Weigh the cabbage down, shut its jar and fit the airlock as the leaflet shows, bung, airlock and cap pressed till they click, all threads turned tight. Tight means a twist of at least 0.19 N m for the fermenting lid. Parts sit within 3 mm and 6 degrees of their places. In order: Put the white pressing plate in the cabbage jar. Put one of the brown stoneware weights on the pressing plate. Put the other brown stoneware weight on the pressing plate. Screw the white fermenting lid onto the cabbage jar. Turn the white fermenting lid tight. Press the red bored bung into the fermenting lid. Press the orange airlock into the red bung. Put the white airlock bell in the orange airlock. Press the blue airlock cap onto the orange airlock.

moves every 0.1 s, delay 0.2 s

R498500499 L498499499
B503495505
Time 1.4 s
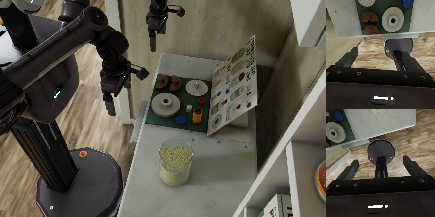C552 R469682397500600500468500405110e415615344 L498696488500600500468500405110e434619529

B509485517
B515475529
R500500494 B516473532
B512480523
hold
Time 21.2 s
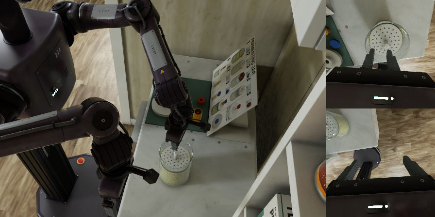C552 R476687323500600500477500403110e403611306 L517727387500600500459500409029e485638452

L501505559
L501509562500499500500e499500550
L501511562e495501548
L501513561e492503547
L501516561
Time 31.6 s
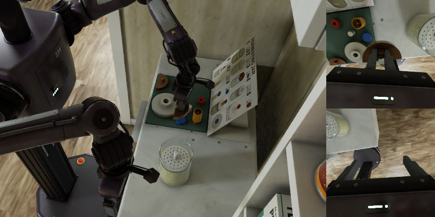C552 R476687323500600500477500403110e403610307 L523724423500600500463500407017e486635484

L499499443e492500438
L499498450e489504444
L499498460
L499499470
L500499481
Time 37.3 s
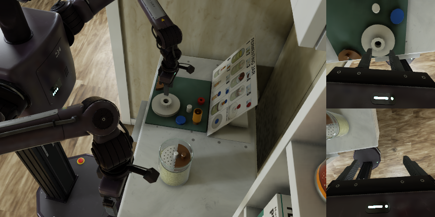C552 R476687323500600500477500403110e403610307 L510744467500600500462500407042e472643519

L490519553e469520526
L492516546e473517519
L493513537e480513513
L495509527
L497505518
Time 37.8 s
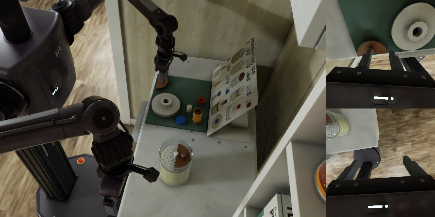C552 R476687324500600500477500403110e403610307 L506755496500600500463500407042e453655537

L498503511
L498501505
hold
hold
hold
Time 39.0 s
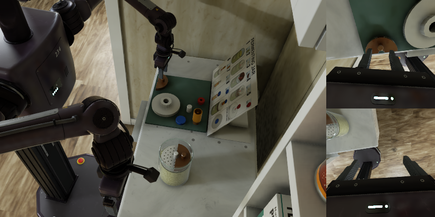C552 R476687324500600500477500403110e403610307 L505757503500600500463500407042e448658539

L499504500
L499510500500499500500
L499518500
L499523500
L499520499
L499512499500500499460
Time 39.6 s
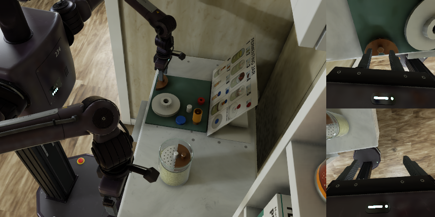C552 R476687324500600500477500403110e403610307 L505764503500600500463500407042e451659538

L499505500500500499460
L499500500500500500460
hold
L499499499500500500469
hold
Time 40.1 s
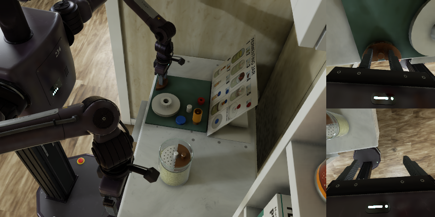C552 R476687324500600500477500403110e403610307 L505769503500600500463500407031e452659537

hold
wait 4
L499495500
L499490499
L499482497500502500500
L499475494500505500500
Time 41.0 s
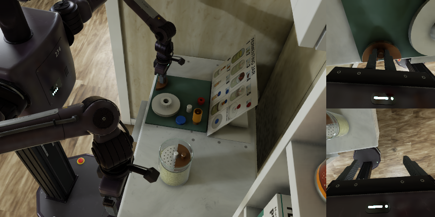C552 R476687324500600500477500403110e403610307 L505768503500600500463500407017e452659537

L499469487500510500500
L500466477500516500500
L501470465500524500500
L501474456500532500500
L502475449500538500500
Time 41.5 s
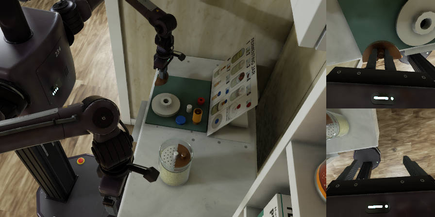C552 R476687324500600500477500403110e403610307 L505754497500600500450500414017e451657538

L501476444500541500500
L501476442500542500500e536484469
L501476442500543500500e535476464
L501477443500543500500e533471457
L501476443500542500500e528469455
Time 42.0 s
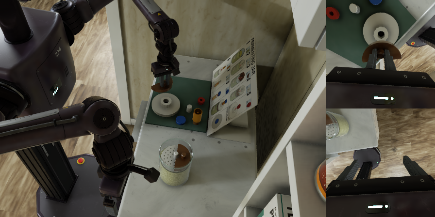C552 R476687324500600500477500403110e403610307 L506741469500600500405500468017e466651527

L502476443499542500500e524474452
L502477443499542500500e520479451
L501480443499543500500e517482448
L501483442500544499500
L502486441500544499500
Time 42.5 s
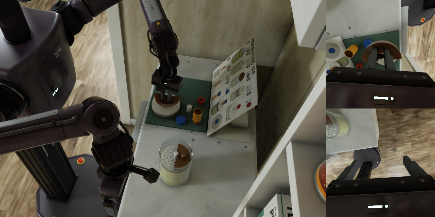C552 R476687323500600500477500403110e403610307 L507729437500600500412500548017e480636502

L502489441499545500500
L502492443499543500500e501492442
L501496447499540500500e496493443
L501499453499536499500e495499450
L501501462499531499500e495505458
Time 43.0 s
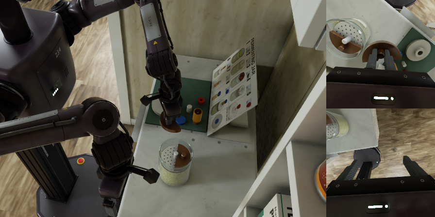C552 R476687323500600500477500403110e403610307 L509723404500600501477499597017e484629471

L500501470499525500500e495506466
L500501478500518500500
L500501486500512499500
L499501492499507500500
L499499497499503500500
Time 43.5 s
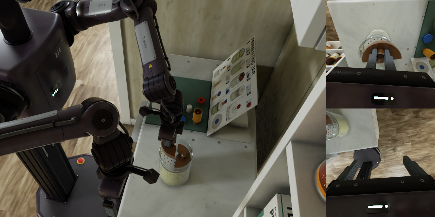C552 R476687323500600500477500403110e403610307 L509723383500600500531500595017e481630450

hold
hold
L499499502500500500500
hold
hold
L499502502
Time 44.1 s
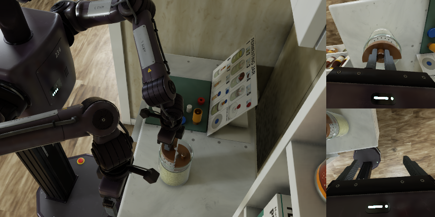C552 R476687323500600500477500403110e403610307 L509724381500600500537500593017e480630448

L499506502500501500500
L499512502
L499517502
L499519502
L498520502
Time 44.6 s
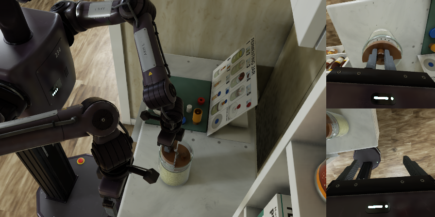C552 R476687323500600500477500403110e403610307 L509728381500600500538500593017e481632447

L498518501
L499515501
L499509502
L499506502
hold
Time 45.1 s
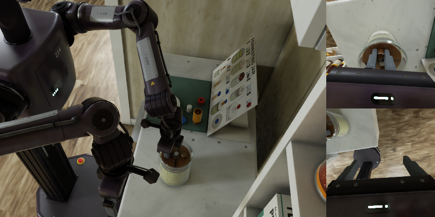C552 R476687323500600500477500403110e403610307 L509738381500600500538500593017e483638446

hold
hold
hold
L499500501500500500515
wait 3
L499499502
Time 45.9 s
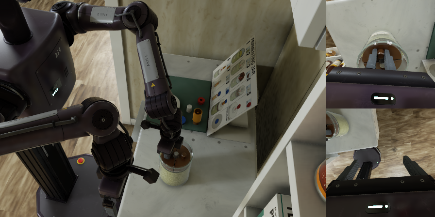C552 R476687323500600500477500403110e403610307 L509739381500600500538500593019e483639445

L499495502
L499490502
L498482502
L498476504500499500500
L499474509500494500500
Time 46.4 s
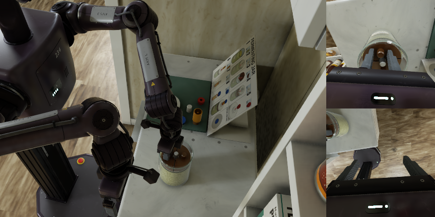C552 R476687323500600500477500403110e403610307 L509738381500600500538500593032e483638446

L499477516500489500540
L499485526500482500540
L499493535500474500540e506496532
L499499544500467500540
L498502551500462500534
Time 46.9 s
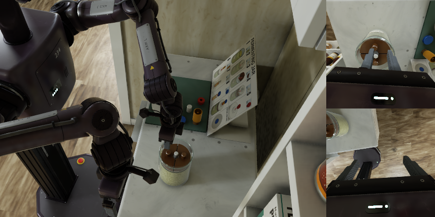C552 R476687323500600500477500403110e403610307 L509726388500600500522500598032e483632454

L497507557500458500500
L498511560500455500500
L498516561500454500500e496514552
L498520559501455500500
L497524557501457501500
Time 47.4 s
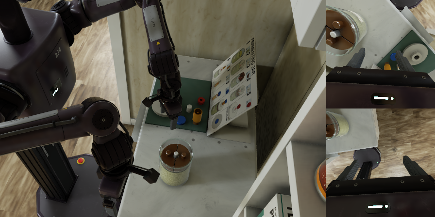C552 R476687323500600500477500403110e403610307 L509729416500600499450501587075e486636483

L497528555500458501500
L498531552500460500500
L498532548500464500500e485517532
L498529542500469500500
L499525535501473500500
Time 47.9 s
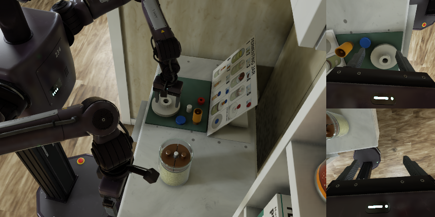C552 R476687323500600500477500403110e403610307 L509743446500600500403500522075e480646509

L499520527501478500500
L499515521500484499500
L499510514500490499500
L499505508500494500500
L498502504500497500500
